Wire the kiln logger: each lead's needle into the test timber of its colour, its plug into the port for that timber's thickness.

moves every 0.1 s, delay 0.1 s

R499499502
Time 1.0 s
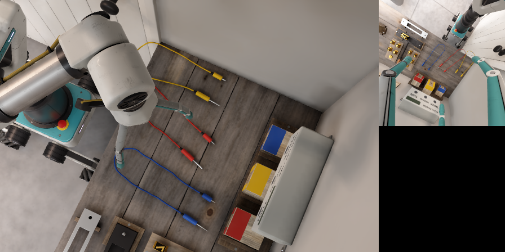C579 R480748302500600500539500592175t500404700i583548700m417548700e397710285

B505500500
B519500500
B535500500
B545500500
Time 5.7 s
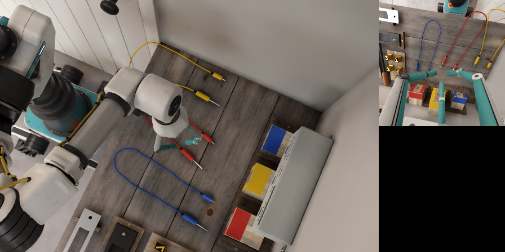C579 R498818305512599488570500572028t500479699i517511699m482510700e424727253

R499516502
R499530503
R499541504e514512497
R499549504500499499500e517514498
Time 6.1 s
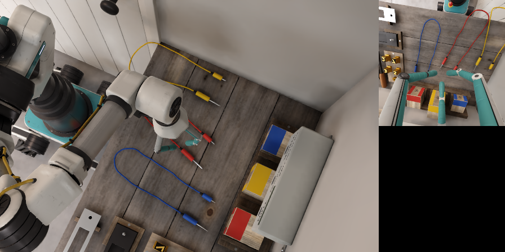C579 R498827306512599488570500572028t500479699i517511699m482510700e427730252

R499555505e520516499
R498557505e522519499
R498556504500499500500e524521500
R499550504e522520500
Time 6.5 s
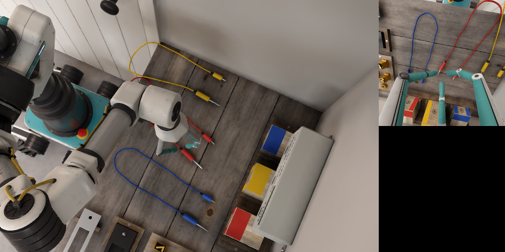C579 R498847307512598488569500572028t500479699i517511699m482510700e435736253

R498542504e519518500
R499534503e516517500
R499527503e512513500
R499519502
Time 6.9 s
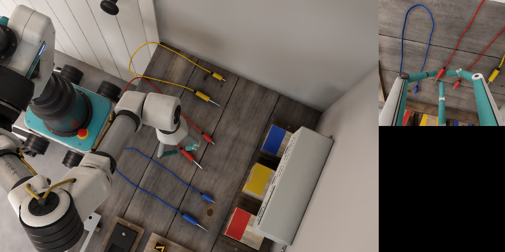C579 R498860307512598488568500573028t500479699i517511699m482510700e441741254

hold
hold
hold
R501508503500499500500
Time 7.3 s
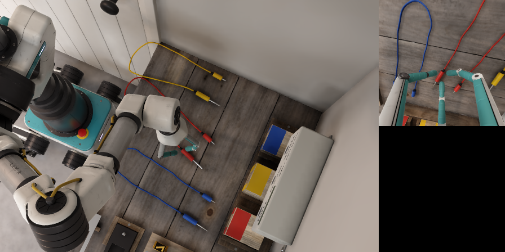C579 R498863308513598488568500573028t500479699i517511699m482510700e442742254

R503518505
R503525506
R503525505
R501518503
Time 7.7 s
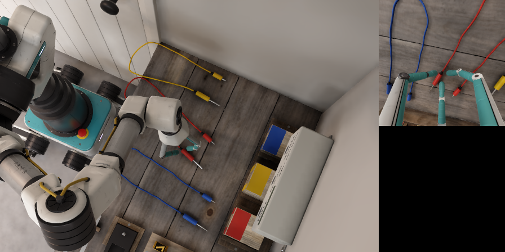C579 R499870309512599488568500573028t500479699i517511699m482510700e447746255

R500511502
R500506502
R499505501
R500505500i503501502
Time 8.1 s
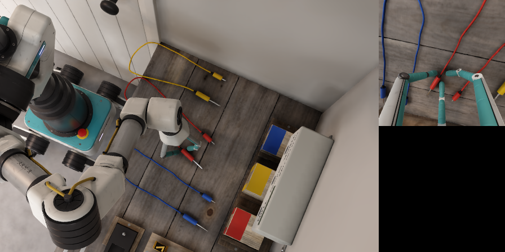C579 R499873310513599488568500574027t500479699i516509698m482510700e448748255

Rt500504500i500500502m504497500
hold
Rt500504500m504498500
Rt500504500i500500502m505498500
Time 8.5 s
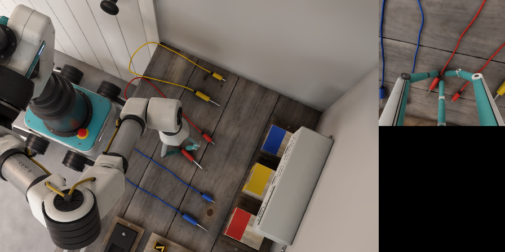C579 R499873310513599489568500574021t500483699i515509697m486508699e448749255

Rt500504500
Rt500504500i504502502m504498500
Rt500504500m504497500
Rt500501500i501500502m503497499
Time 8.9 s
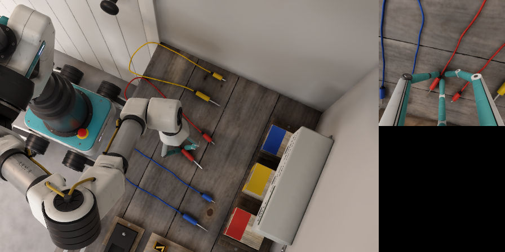C579 R499873309512599489568500573015t500486699i513508697m490507700e448749255

Rt500504498i495496499m508494496
Rt500509497i490493498m512491494
R500501500t500510497
R500495501i494497498m511491495
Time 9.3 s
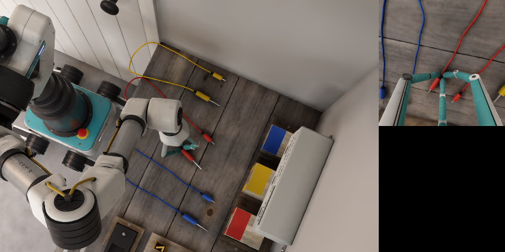C579 R499873309512599488568500573003t500489698i506504696m497505697e448749255

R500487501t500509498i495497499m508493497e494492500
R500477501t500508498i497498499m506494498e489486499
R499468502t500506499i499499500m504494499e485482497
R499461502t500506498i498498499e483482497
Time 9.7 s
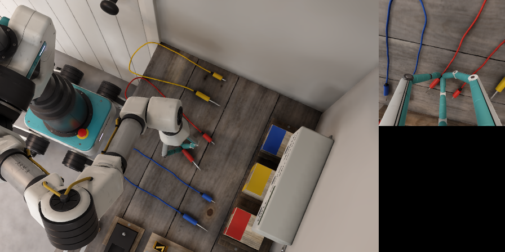C579 R499867309513598488568500573003t500490698i507504697m498505698e446745255

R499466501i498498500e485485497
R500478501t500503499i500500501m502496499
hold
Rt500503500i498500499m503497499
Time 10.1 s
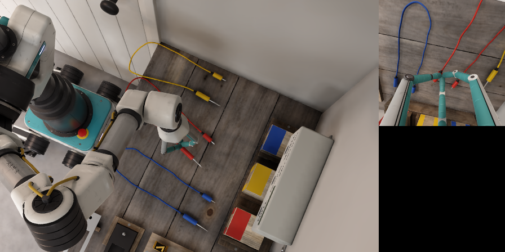C579 R499859309513598488568500573001t500492698i509504698m498503698e442740255

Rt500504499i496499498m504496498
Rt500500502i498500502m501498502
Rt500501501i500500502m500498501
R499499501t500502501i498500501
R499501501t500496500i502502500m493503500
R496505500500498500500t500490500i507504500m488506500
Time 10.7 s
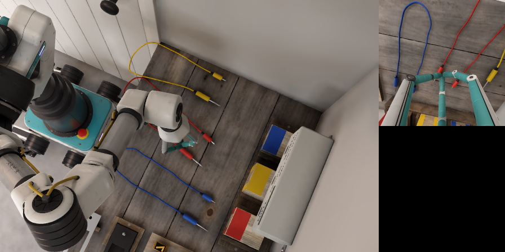C579 R499859309513599488568500573001t500493700i508504700m497503700e442740255

R494510500500497500500t500487500i510506500m486507500
R493512499500497500500
R494510499500498500500
R496506500
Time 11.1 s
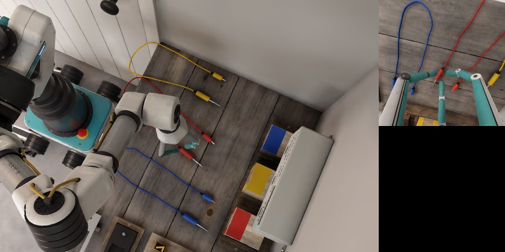C579 R497862309513599489566500575028t500479700i518510700m482510700e442742253

R498502501500499500500
hold
hold
R501508503500499500500
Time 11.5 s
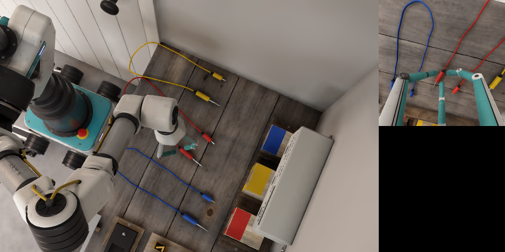C579 R497863308513599489565500576029t500479700i518511700m482510700e442743253

R503517505
R503524506499498500500
R503523505e514512505
R501517504e510510503
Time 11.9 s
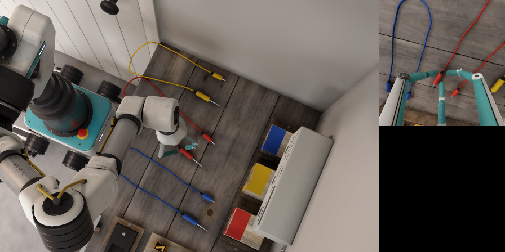C579 R498869310513599489564501577029t500479700i518511700m482510700e447747255

R500509502e505506501
R499506502e502504498
R499505501
Rt500506500i497499501m505497500
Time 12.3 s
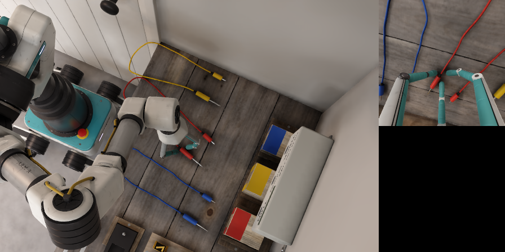C579 R498872310513598489563500577028t500479700i517510698m482510700e448748255

hold
Rt500506500m505497500
Rt500506500i499499502m505497500
R500503499i499499502m505497500
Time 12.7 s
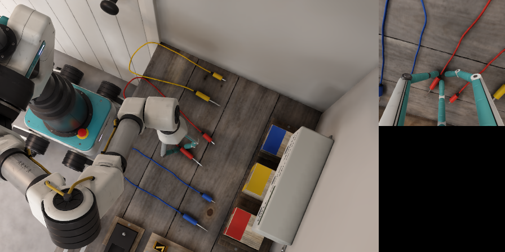C579 R498873310513598489563500578017t500485700i512508698m487507700e448748255

Rt500501500i499499502m501500500
Ri498498501
Ri498498501m500499499
Ri498498501
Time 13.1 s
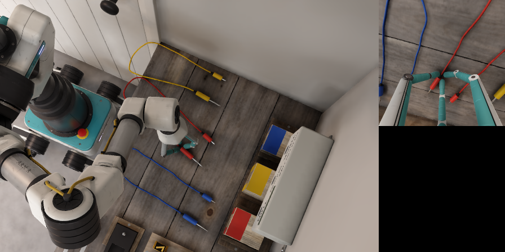C579 R498873310513598489563500577012t500487700i509506698m488508700e448748255

Ri498498501
Ri498498501
Ri498498501
Ri502500501
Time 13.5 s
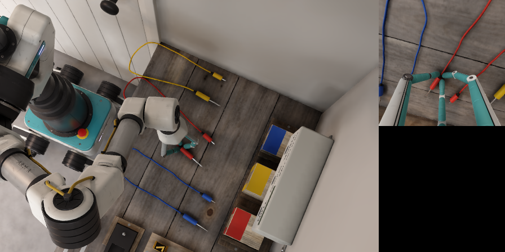C579 R498873310513598488563501577009t500487700i505504699m488507700e448748256

Rt500505499i497498499m506496498
Rt500509497i492495496m511493495
Rt500512496i488492495m515491494
hold
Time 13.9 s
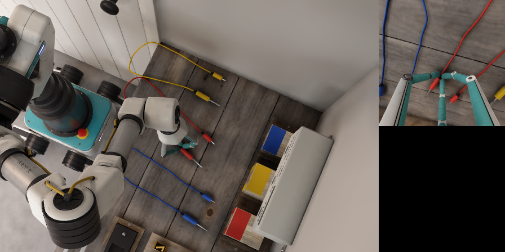C579 R498873310513598488563501577004t500488699i503503698m493507698e448748256

hold
R500497501m509492496
R500491501
R500482501
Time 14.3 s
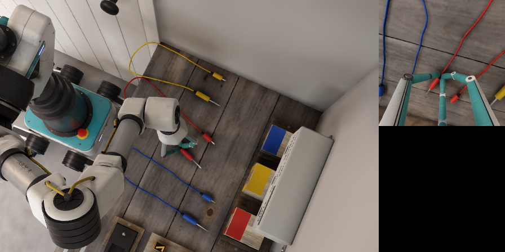C579 R498872310513598488563501577003t500488699i503503698m494506698e448748255

R499472501t500507498i494495497m505495498
R499464502e483482496
R499462501e482481497
R499472502e487486498
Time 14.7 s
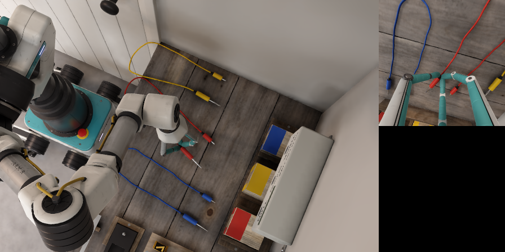C579 R498864310513598489563500577003t500488699i503503698m494506698e445744255

R499485501
R500495501
hold
hold
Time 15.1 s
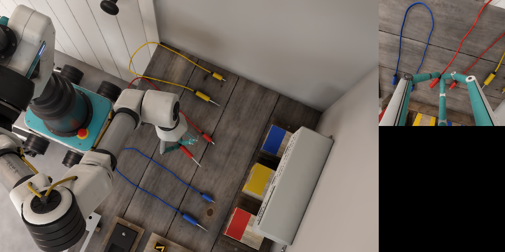C579 R498858310513598489563501577003t500488699i503503698m494506698e441740255

R500498489500499500500t500509497i492494496m507493497
R500497476500497499500t500511496i490493495m510492495
R501496460499493498500i490492495
R501496450498488497500t500511496e467507464
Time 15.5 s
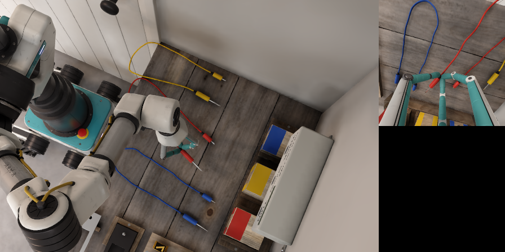C579 R498858305514598489562500579003t500488699i503503698m494506698e439741252

R502495443498483496500e459517454
R502495440497481495500e455535444
R505494441497482495500e456543445
R509495445497484496500
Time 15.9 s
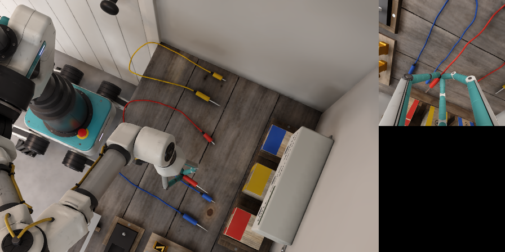C579 R500856285521597490545499589003t500489699i503503698m495505698e426746236

R514496455498489497500
R517497467498494498500
R518498479
R517498488499499500500
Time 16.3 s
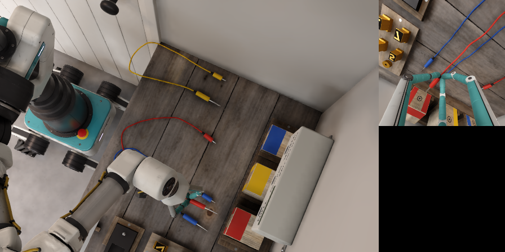C579 R506855269525596491533500594003t500489699i503503698m495505698e416756225

R512498495
hold
hold
hold
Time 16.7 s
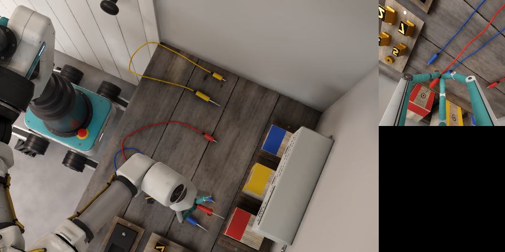C579 R509855267525596491533500594003t500489699i503503698m495505698e418756226

Rt500512496i488492494m511491495
R501499500499500498500t500513496i487491494m512491495
R503498499499499497500
R505498499499499497500e498509495
R505498499m512491494e499510495
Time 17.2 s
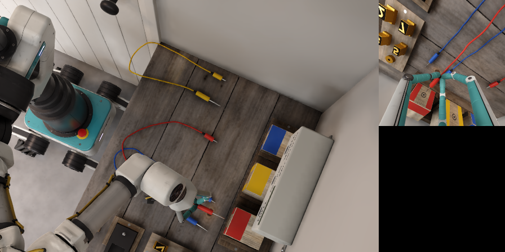C579 R510855267527596491532500595002t500489699i503503698m495505698e417757225

R506499499t500513495e502511496
R506499498e502509497
R506498498
R506498498
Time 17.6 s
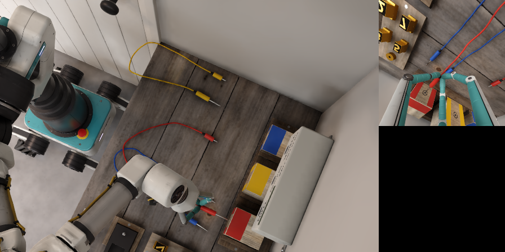C579 R512855266528596491532500595002t500489699i503503698m495505698e418760224

R506499499
R504499499
R502499500
hold
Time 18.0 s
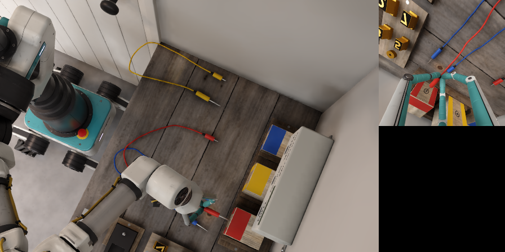C579 R514855265528596491532500595002t500489699i503503698m495505698e419760224

hold
hold
R503499500
R506499498
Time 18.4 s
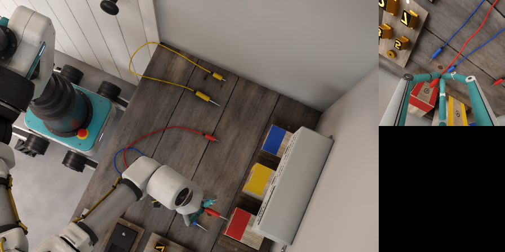C579 R515855265528596491532500595002t500489699i503503698m495505698e419760225

R509499497
R510499496499500499500
R511498496
R511498496t500515495i484489492m514489493
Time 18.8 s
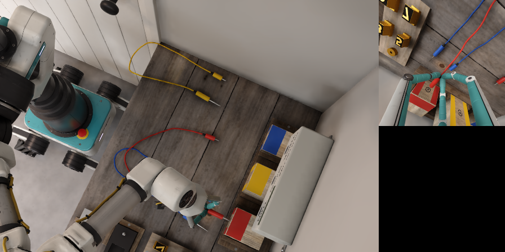C579 R518855263528595490532500595002t500489698i503503698m495506698e421761225

R512499496500500499500t500517494i482488491m516488492
R513498495t500518493i479486489m518486491
R514499495
R514498495
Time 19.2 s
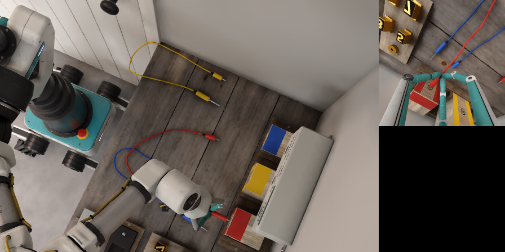C579 R520855262528595490532500595002t500490698i504503698m497505697e423762226

R515499495t500518493
R515498495
R513499496
hold
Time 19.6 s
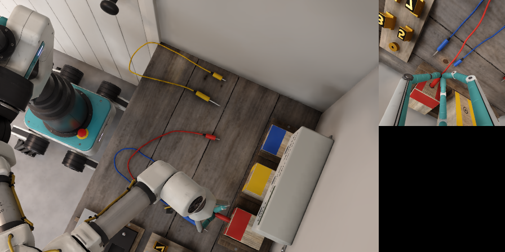C579 R522855261528596490532500595002t500490698i505504699m498506697e424762226

hold
hold
R505499500
R500499502m515487492e493498497
R498499502t500511496i486491493m508491495
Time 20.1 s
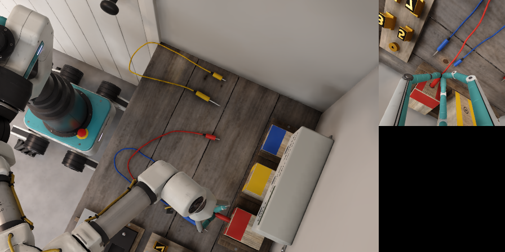C579 R522855261528596490533500595002t500490698i505503699m498506697e424762226

R497499503t500499500i501500498m495499500
R496499503t500490502i512506501m486504502
R494499503t500489501i515507501m486505502
R492499503t500490501i513507502m488504502
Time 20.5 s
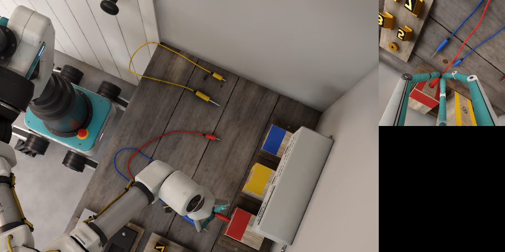C579 R522855262529595490532500595016t500483699i511507698m489507698e423761226

R491497504t500497500i505502501m496502501
R488492506t500501500i500500501
R484486509i499499500
R476477511500502501500
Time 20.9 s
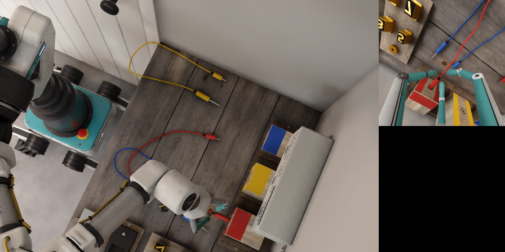C579 R519854262529595490532500595031t500478699i519511700m482511700e421761225

R470472510501504502500e480486498
R463473501502509504500
R459482490503512507500
R467505484504514508500
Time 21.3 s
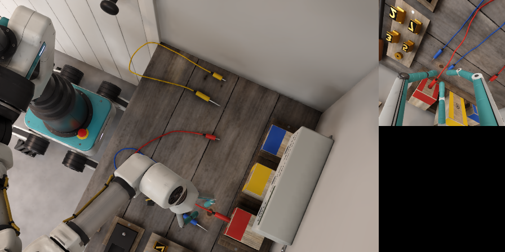C579 R508845264526596490538499592029t500479699i518510700m482511700e411756223

R479528485504513508500
R491541491503510506500e508516496
R497541496501507504500e511513498
R498532501500504502500e512511500
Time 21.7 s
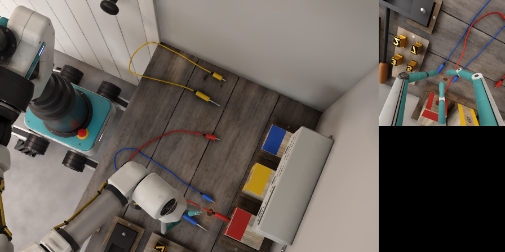C579 R500855259517598491551499586029t500479699i518510700m482511700e411760221

R499524502500502501500
R500515502
hold
hold
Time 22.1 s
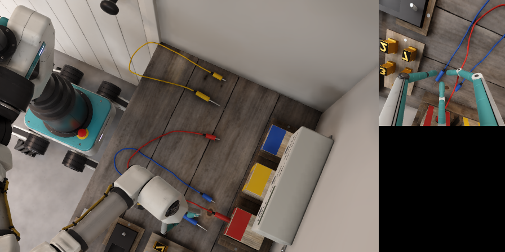C579 R499863259515598491553500585029t500479699i518510700m482511700e414763221

hold
R501507504
R502516506e508515498
R502523507
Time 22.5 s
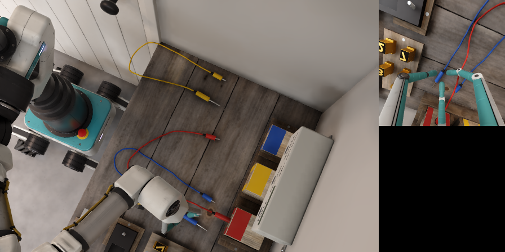C579 R500866260515598491553500585029t500479699i518510700m482511700e415764221

R502522506e508523495
R500516504e503518496
R500510502
R500504501
